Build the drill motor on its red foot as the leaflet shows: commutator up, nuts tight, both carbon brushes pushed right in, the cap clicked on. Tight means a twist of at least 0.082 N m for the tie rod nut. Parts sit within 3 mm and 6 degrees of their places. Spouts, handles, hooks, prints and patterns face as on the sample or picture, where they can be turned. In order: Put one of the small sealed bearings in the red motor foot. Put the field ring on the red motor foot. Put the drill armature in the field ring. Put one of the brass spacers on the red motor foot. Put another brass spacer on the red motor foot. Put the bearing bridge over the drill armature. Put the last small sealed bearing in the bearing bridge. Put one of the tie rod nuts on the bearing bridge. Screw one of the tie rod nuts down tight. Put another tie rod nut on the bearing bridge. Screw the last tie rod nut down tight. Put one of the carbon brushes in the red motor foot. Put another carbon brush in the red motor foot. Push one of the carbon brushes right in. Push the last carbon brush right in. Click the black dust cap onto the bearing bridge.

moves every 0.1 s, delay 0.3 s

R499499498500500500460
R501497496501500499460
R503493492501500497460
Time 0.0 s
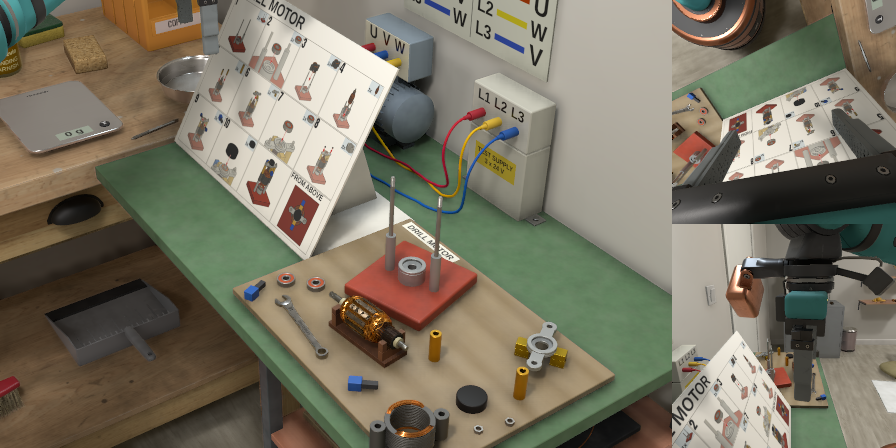C535 R450649578500600500459500591110

R508496484503499494467
R514503473504498492500
R520515462505498488500
R525524453507498485500
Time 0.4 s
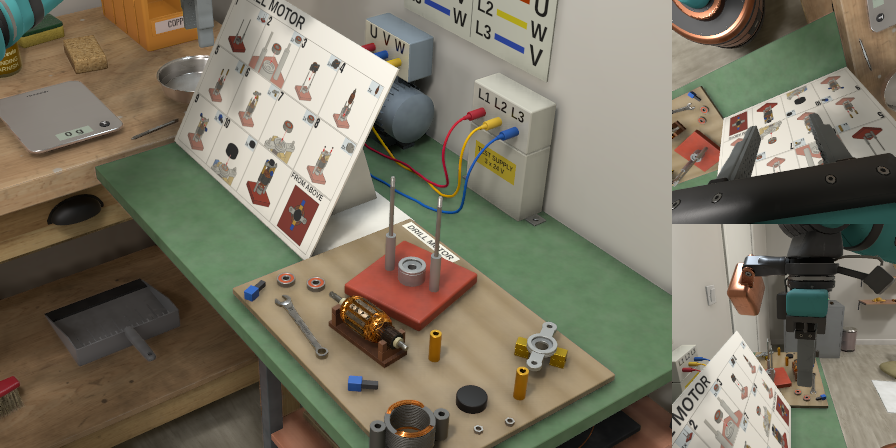C535 R450648577502600501459500591049

R527532449508497483500
R528536448508497482500
R528538448508497482500
R528539449509497482500
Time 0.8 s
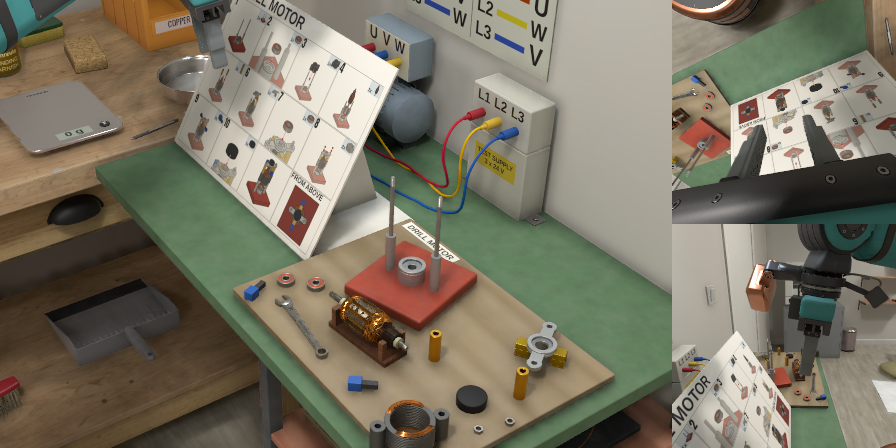C535 R458653565515599507457500590045

R527541450509497482500
R527542451509497482500
R526544453509497481500
R524546454509497482500
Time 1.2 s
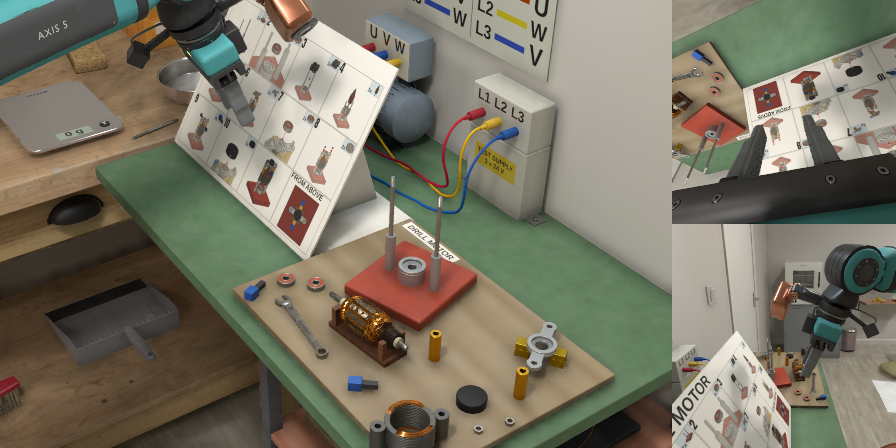C535 R467666548533593518453499588045

R522549458509497482500
R520551462510497482500
R517550469509498484500
R513547476508498486500
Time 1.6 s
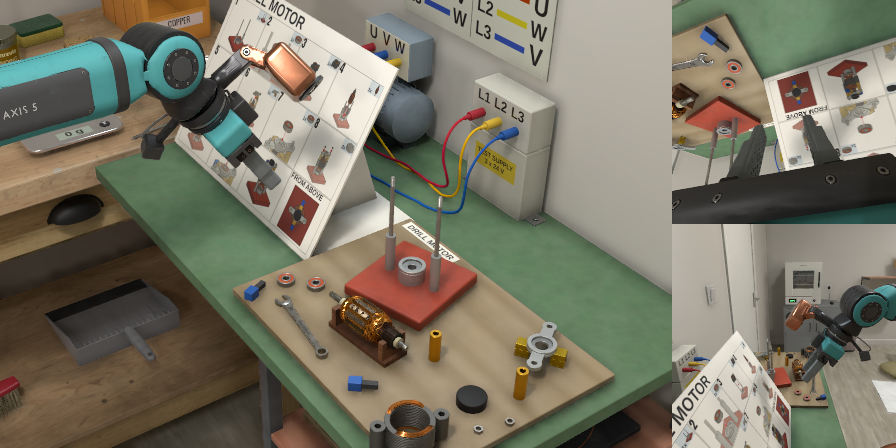C535 R476681533550582529450500587045

R508539485506498489500
R504530492505499491500
R501519496
R500510498502500497500
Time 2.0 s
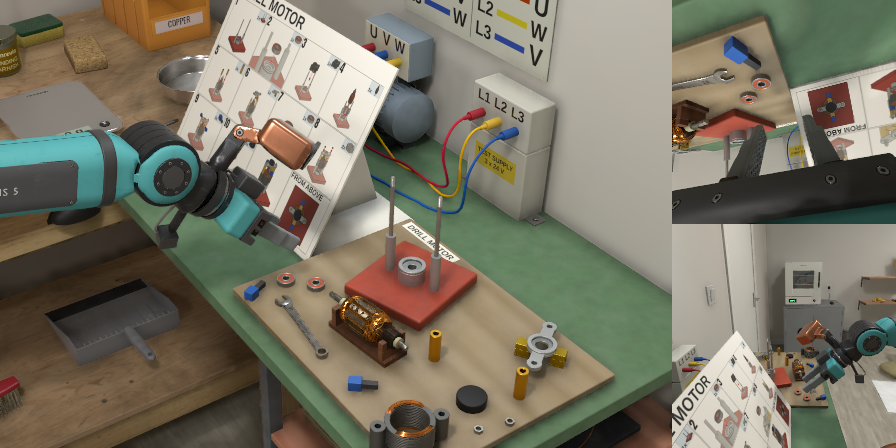C535 R482698523562568539447499585045

hold
hold
hold
hold
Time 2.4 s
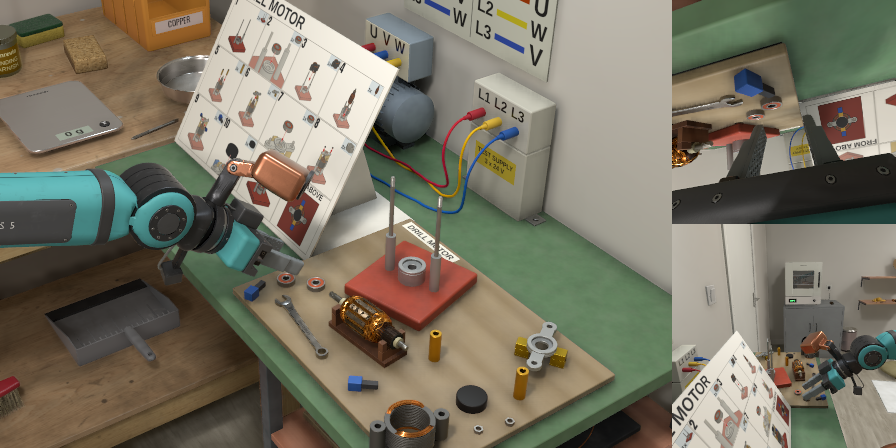C535 R483705522566563542447500585045

hold
hold
R499498500
hold
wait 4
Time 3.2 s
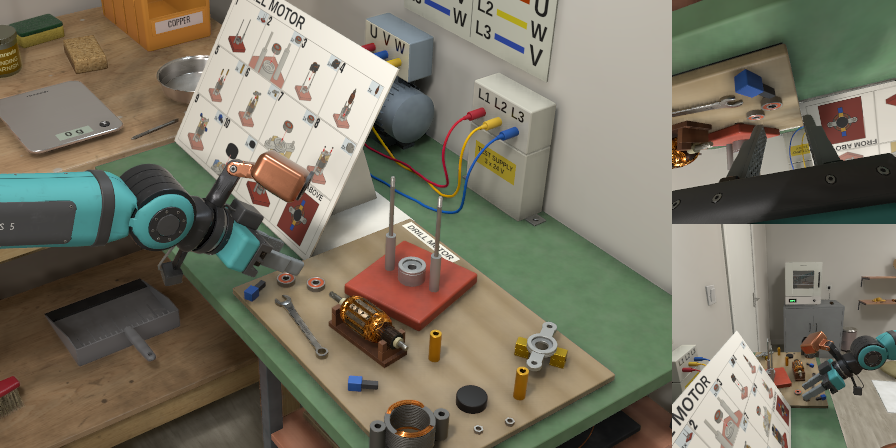C535 R483705522566563542447500585045

hold
R499504496
R499509492499500500500
R499513492
R499512494
R500508497
R499504499
hold
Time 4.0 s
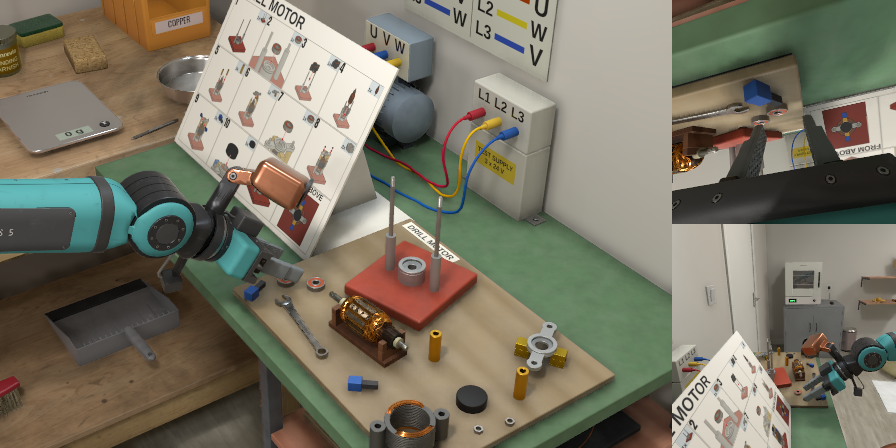C535 R483707520566563541447500585045

R499500500
hold
R500499499500500500460
R499499500500500500460
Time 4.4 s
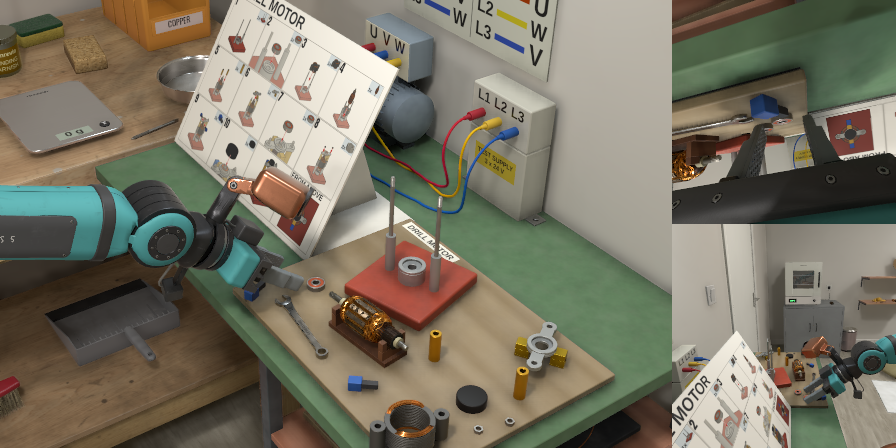C535 R483710520566563541447500585045

R499499500500500499460
R499499500500500499476
hold
hold
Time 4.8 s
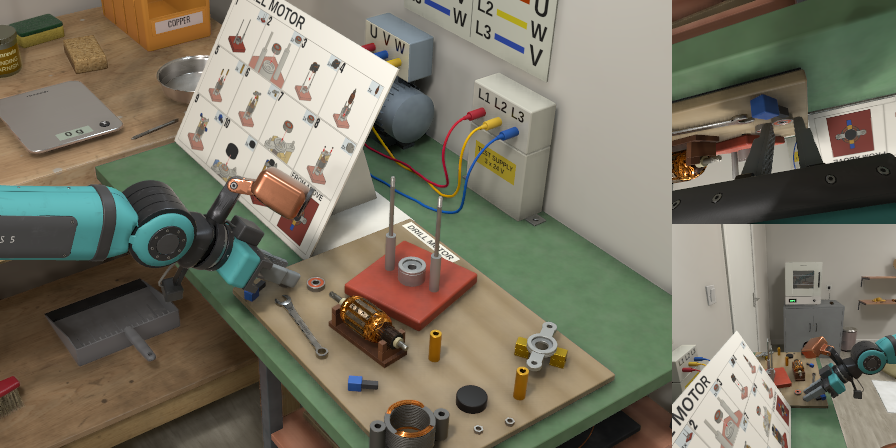C535 R483710520566563541447500585024

R499491500500499500500
R499481500
R499464500500497500500
R500451500500495500500
R500439501500493500500
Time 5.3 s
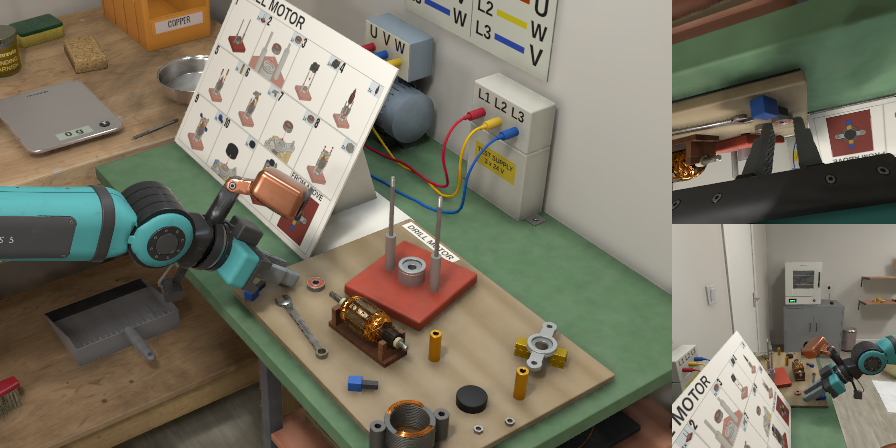C535 R483709520566562541446501584024

R501434501501493500500
R502431501501492500500
R504431500501492500500
R508434500500492500500
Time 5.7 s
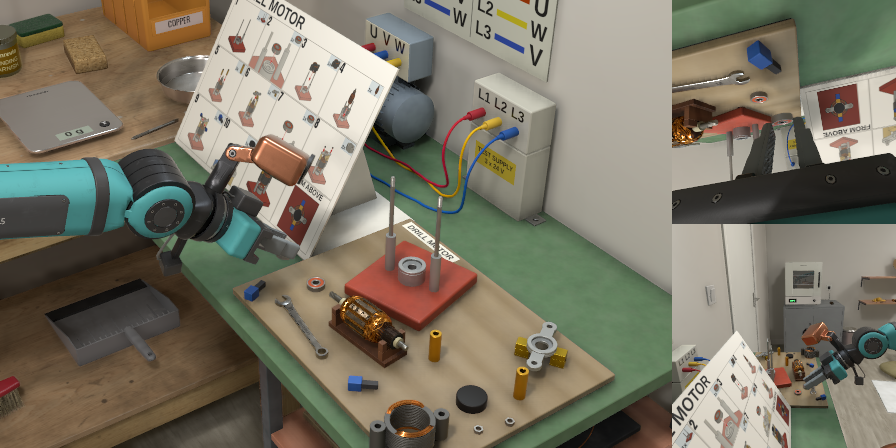C535 R483696520564563544442501582024

R511439499500493500500
R516450499500494499500
R520461498500495499500
R530473496500495499500
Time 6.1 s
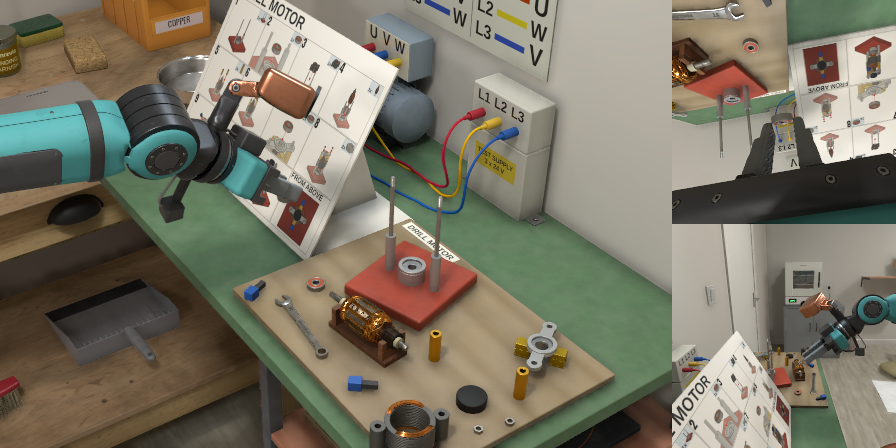C535 R485673520559563550435500576024

R541481495500495500500
R552487494501494500500
R558488493501494500500
R555489492500494500500
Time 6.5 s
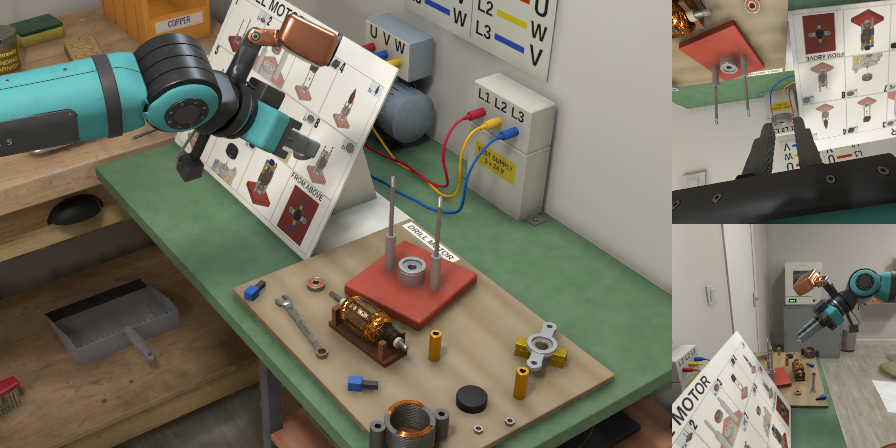C535 R491658520556563554430501572024

R548490493500494500500
R538497494500495499500
R529507496501496499500
R522525497500495499500
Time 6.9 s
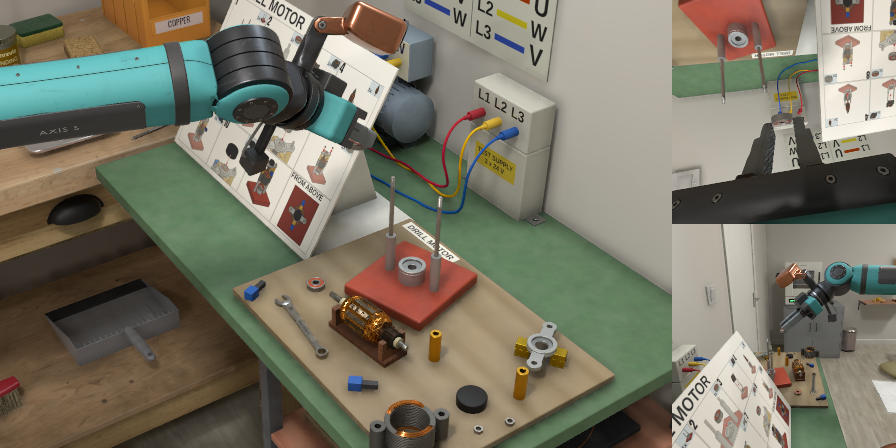C535 R509654518552563558425500566024

R517541498500495500500
R512555499500493500500
R508562499500493500500
R504564499500493500500
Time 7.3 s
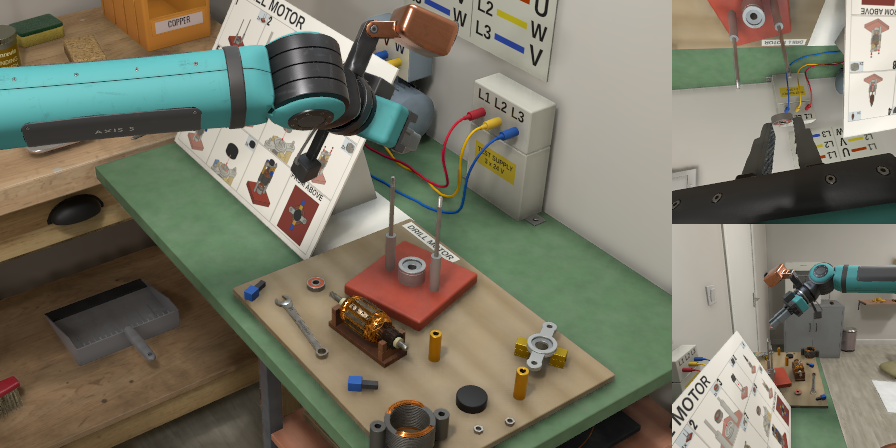C535 R521656517549563561422500562024

R502564500500493500500
R500558500500493500500
R499549500500494500500
R498536500
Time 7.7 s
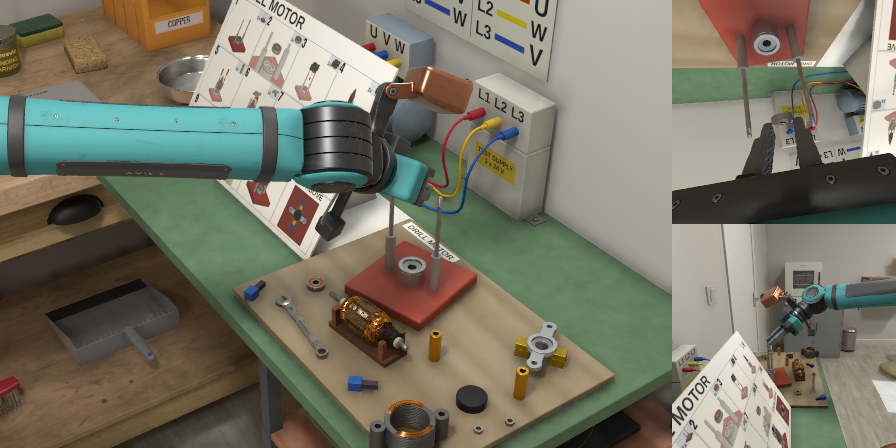C535 R525676516544562565417501556024

R499526500500498501500
R499514500
R499506500500499500500
hold
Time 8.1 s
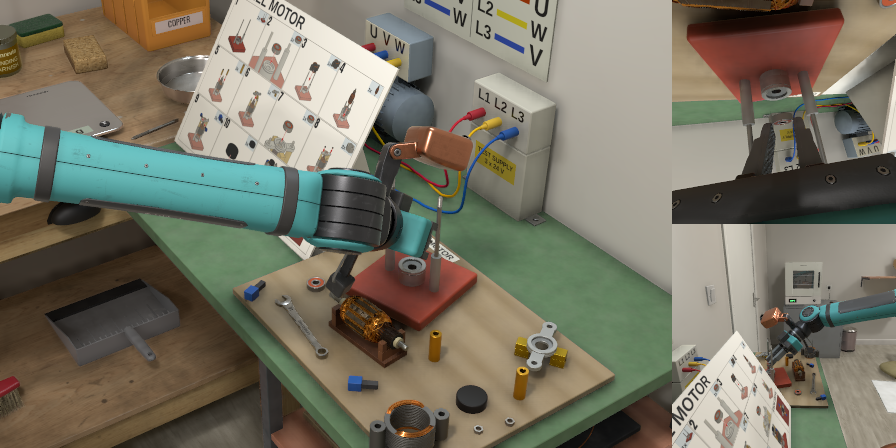C535 R525694517539562568413500550024

hold
hold
hold
hold
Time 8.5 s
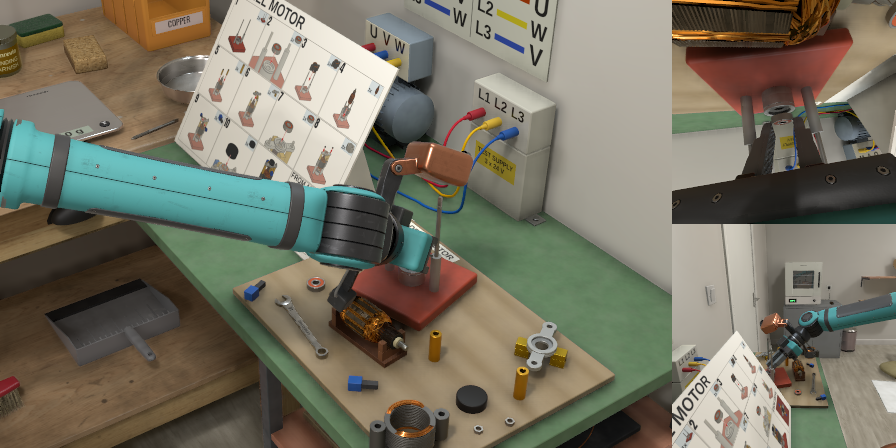C535 R525698517538562568413500549024

hold
R499501498
R499503498
R499504498
R499504499
hold
R499501500
R500500501499500500500
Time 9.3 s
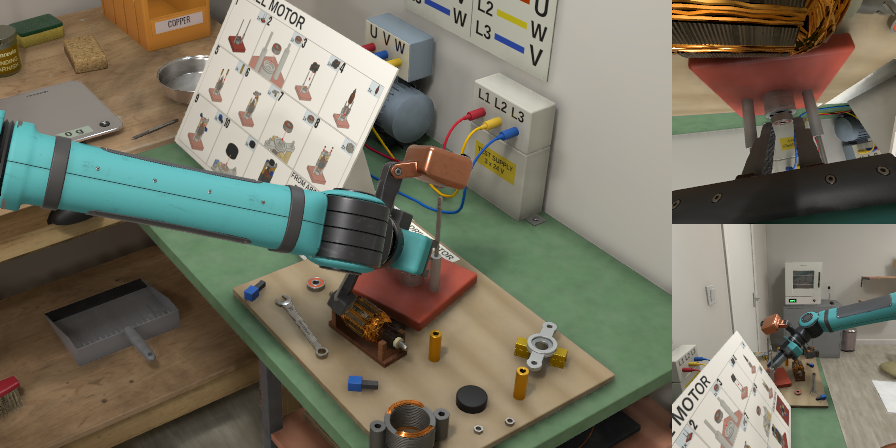C535 R525699516538562568413500549024

R500500502
hold
R500500502
hold
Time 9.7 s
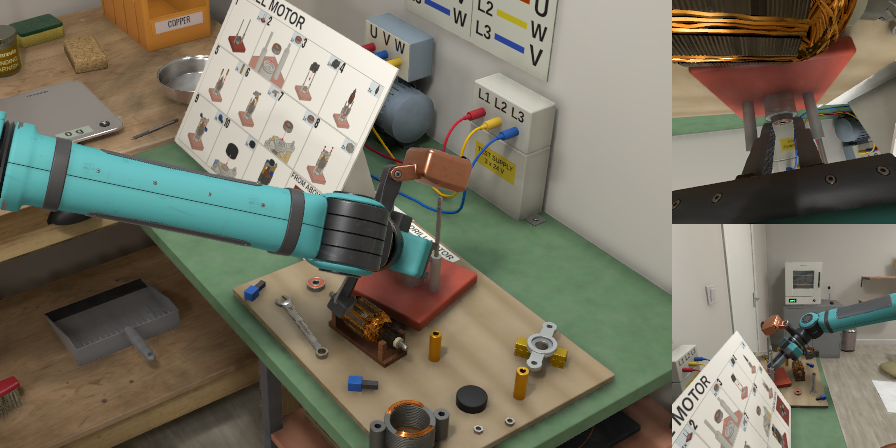C535 R525699516538562568413500549024

hold
R500502501
R499504500
R499506500499500500500
R500508500
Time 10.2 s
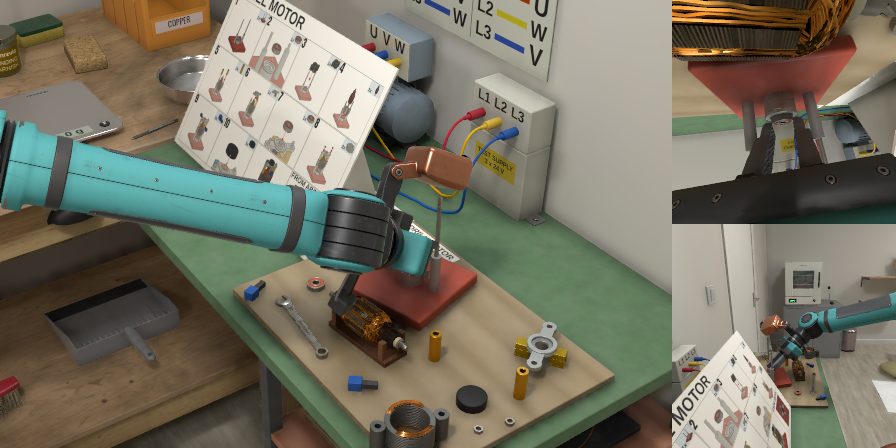C535 R525699516538563568413501549024

R500510500
R500512501
R500512501498500501500
hold
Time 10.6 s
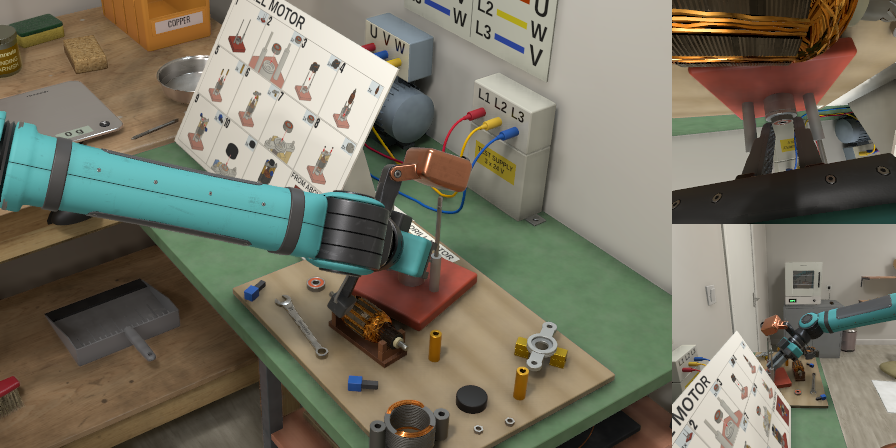C535 R525700516538563568413501549024

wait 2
R500508501
R499505501499500501500
R499502500
R499499500500500501510
R499498500500500500508
hold
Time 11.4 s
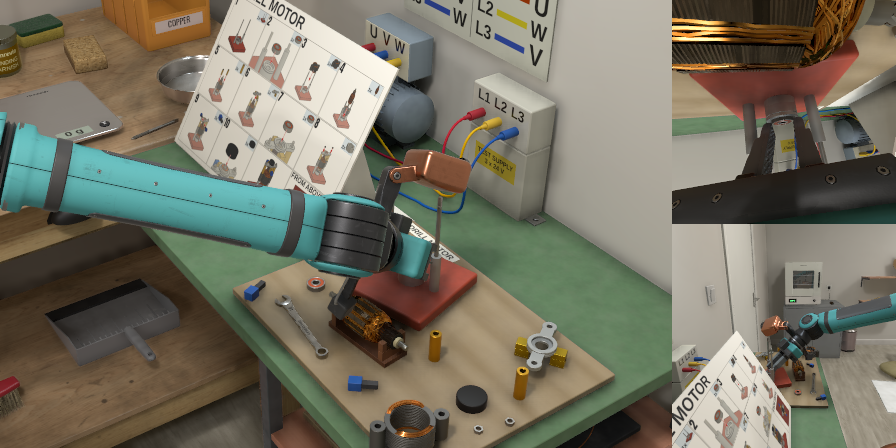C535 R525700516539562568413501549024

hold
hold
hold
R496492496500500501500
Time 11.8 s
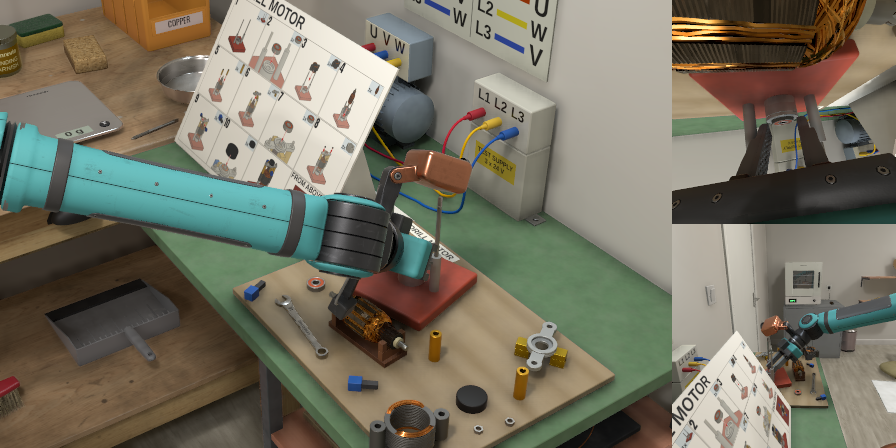C535 R525700516539562568413501549032

R494485492
R493477490500501500500
R494473490500502500500
R496475487500503500500
R498481481501504500500
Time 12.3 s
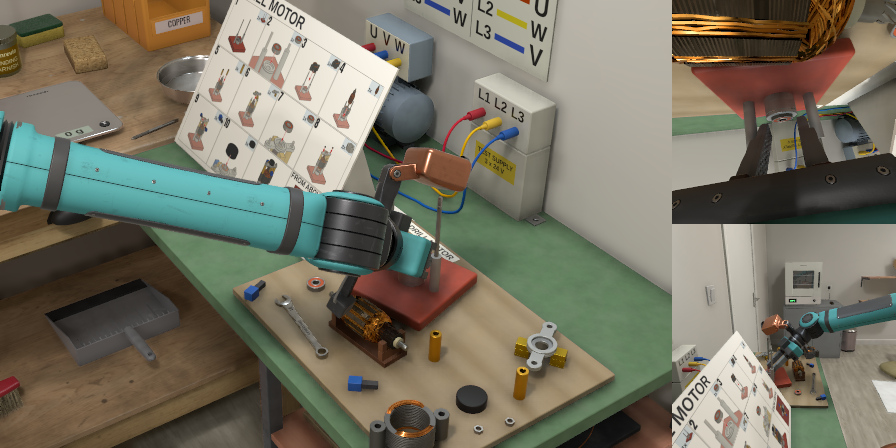C535 R525698515538563568413500549032

R498487468501506500500
R497491456501507499500
R496494443500509499500
R496497437500510499540
